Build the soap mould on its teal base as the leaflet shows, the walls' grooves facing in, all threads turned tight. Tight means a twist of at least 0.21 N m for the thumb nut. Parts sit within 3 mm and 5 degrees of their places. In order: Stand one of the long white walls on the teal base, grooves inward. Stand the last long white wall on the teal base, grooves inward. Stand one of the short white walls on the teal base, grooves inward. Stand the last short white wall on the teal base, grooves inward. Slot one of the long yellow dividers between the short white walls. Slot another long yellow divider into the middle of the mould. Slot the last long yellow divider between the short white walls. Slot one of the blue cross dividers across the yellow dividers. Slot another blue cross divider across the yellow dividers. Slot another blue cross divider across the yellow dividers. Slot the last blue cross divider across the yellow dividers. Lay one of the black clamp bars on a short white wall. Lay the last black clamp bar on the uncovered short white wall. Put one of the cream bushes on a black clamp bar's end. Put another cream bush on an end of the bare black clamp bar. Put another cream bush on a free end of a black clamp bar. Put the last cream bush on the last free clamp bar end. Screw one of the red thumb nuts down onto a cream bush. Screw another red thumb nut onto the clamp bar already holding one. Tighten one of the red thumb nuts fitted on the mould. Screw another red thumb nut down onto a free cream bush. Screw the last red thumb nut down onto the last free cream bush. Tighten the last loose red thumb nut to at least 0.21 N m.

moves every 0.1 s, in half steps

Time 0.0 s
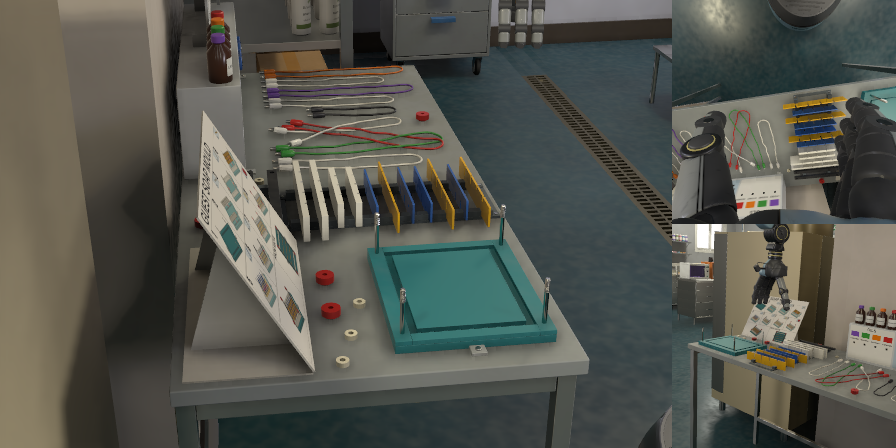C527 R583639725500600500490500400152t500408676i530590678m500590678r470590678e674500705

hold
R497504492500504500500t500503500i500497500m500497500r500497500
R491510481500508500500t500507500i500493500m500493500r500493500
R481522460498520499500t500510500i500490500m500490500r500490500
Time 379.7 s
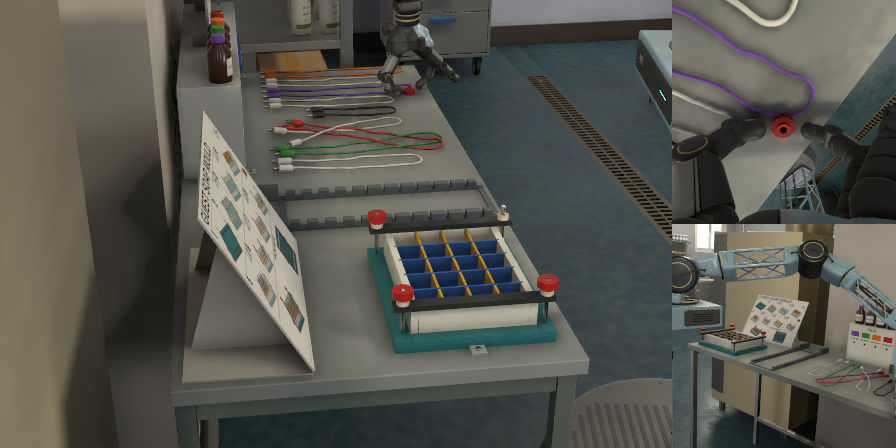C527 R542718860504600503585495552042t500466658i530625657m500531660r470624658e567593761

R500510500
R503510499
R500500500
Rt500500501
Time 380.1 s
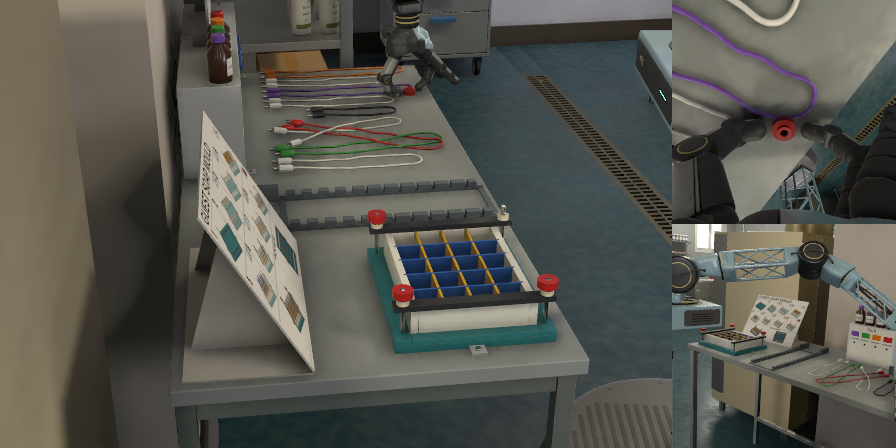C527 R542719860504600503585495552041t500466657i530625657m500531660r470624658e568594761

hold
R501500498
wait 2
R500498500
R500496500t500500501
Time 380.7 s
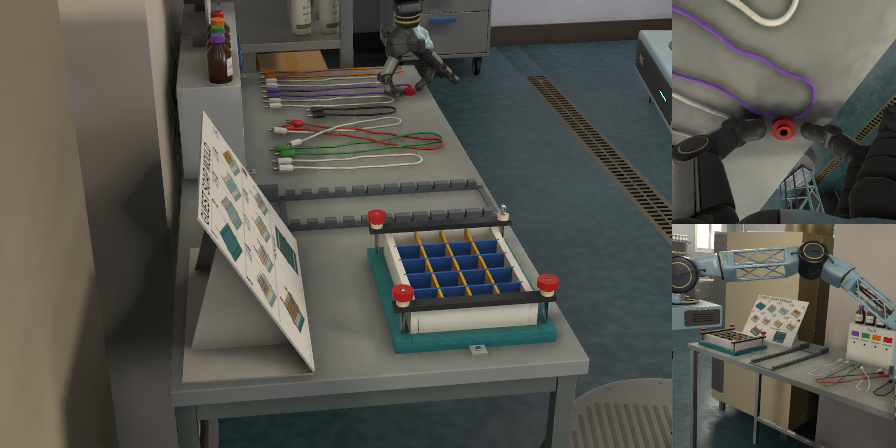C527 R542719860504600503585495552042t500466658i530625657m500531660r470624658e568593761

hold
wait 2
Rt500503499m500498500
Rt500506499m500495500
hold
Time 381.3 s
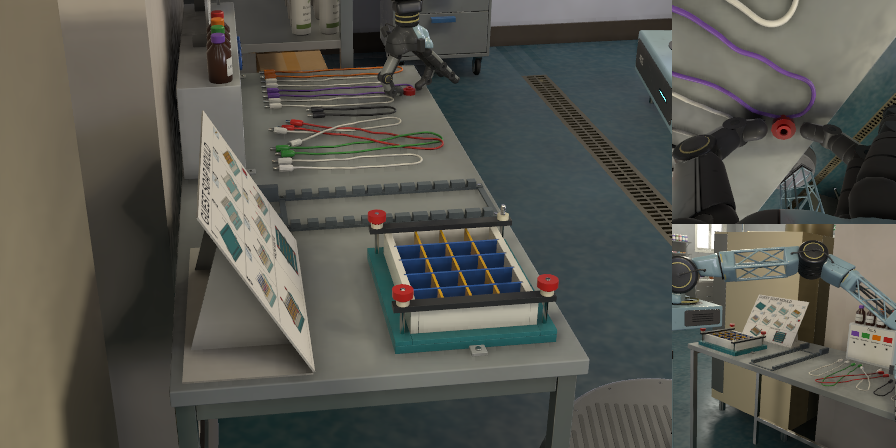C527 R542718860504600503585495552038t500468658i530625657m500529660r470624658e567593761

Rm500495500
Rt500503500m500495500
Rm500495500
Rt500503500m500495500
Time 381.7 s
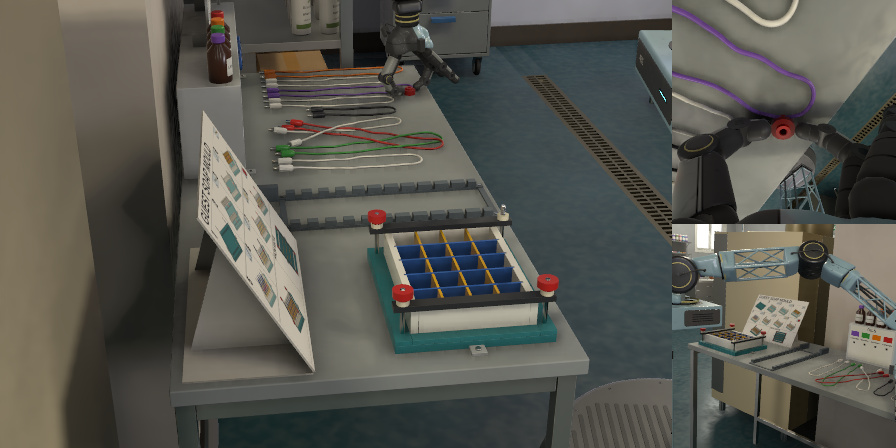C527 R542718860504600503585495552029t500472658i530625657m500524660r470624658e567593761

Rt500500499m500498499
Rt500502498i500495504m500495497r500498502
R501500498t500504497i500493506m500492495r500494505
R501498498i500493506m500492496r500490508
R501486498t500506498i500492506m500491497r500491507
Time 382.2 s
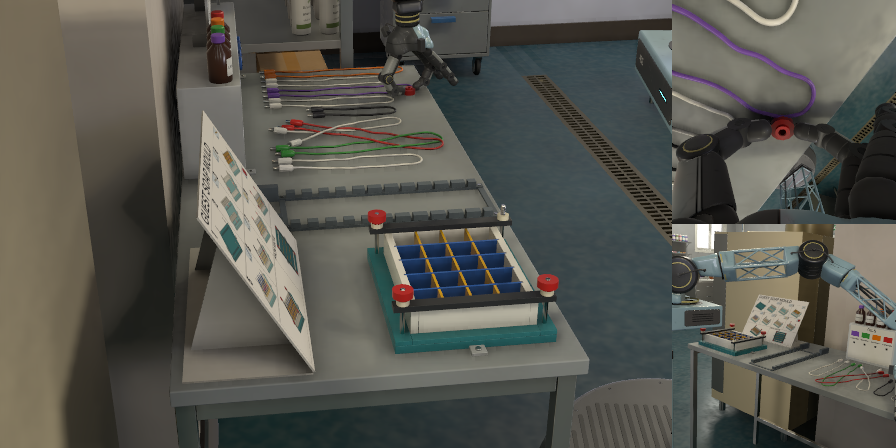C527 R542718860504600503585495552026t500473657i530618663m500522659r470617664e567593761

R500474496i500492506r500492506
R497454483500496500500i500492506r500492505
R495442463500492500500t500506498i500492505m500491496r500492505
R491436430500484500500i500492505m500490496r500492505
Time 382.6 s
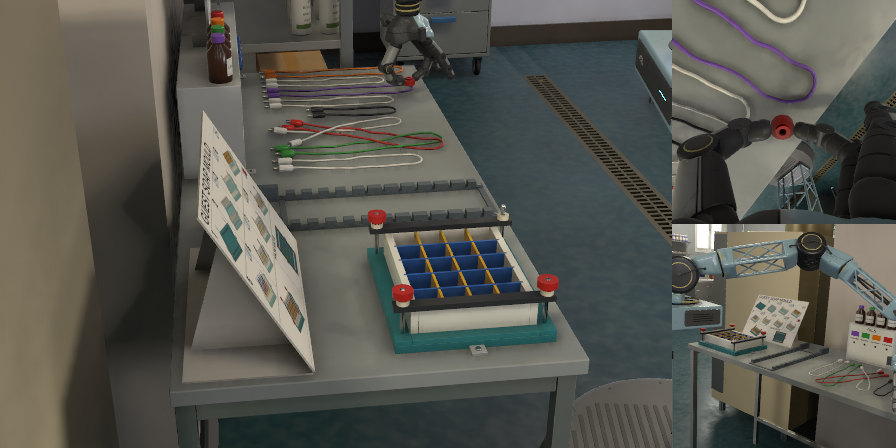C527 R541711857504600503584495554025t500473657i530610669m500522659r470608670e567585757

R487444399498476499500i500492505r500492505
R484458373498472499500i500492504
R483472362499474497500e479418399
R482484355499474497500e481428398
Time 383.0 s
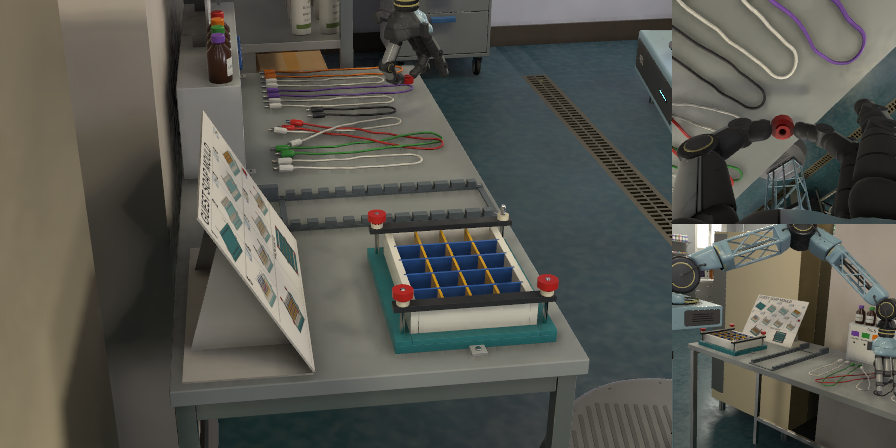C527 R538701831503600504572495569025t500473657i530599674m500522660r470600674e563566740

R481492352499472497500t500506498i500496502e488436404
R484498354498470499500e496440410
R484498355498468499500
R483498357498466499500
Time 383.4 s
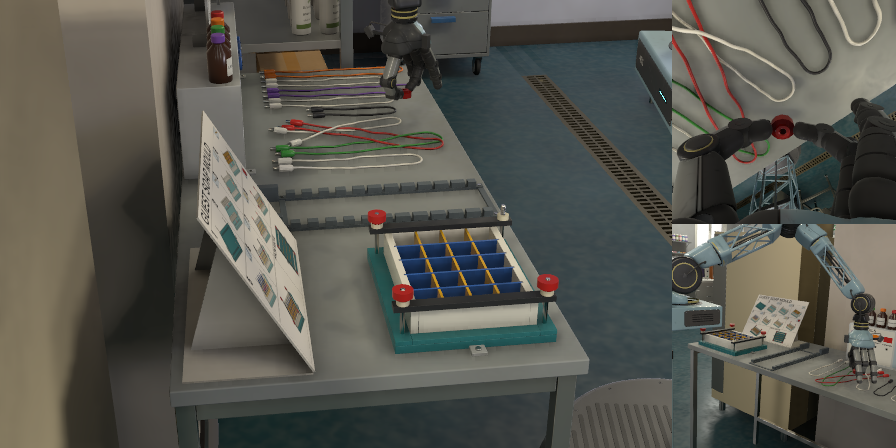C527 R534701802502600505556495583025t500473658i530596676m500522660r470600675e562553721

R481498356498464499500
R483500357498464499500
R482500355499464497500
R484500355499466497500
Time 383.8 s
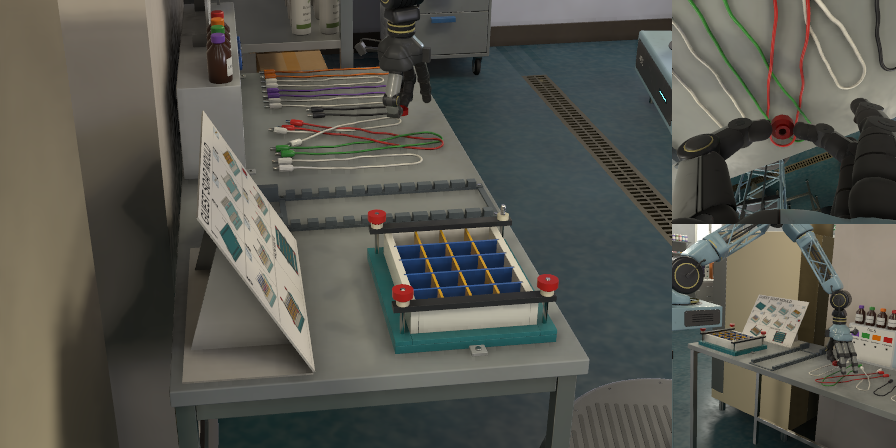C527 R531701773501600505533495594025t500473658i530595676m500522660r470600675e565543706

R483498357498466499500
R483498357498468499500
R483500357498470499500e512476417
R483502353498474499500
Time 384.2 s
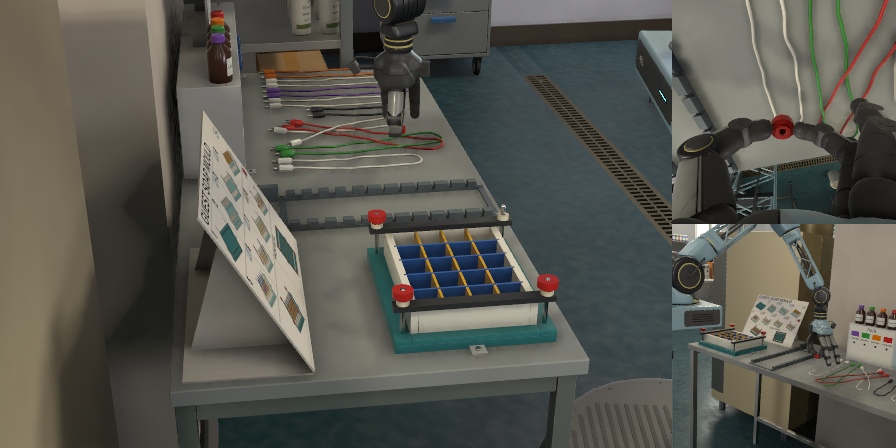C527 R527701745500600505512495599025t500473658i530595676m500522660r470600675e567537690

R484506355498478499500
R485510363498478499500
R484518373500478500500
R487526395500480500500
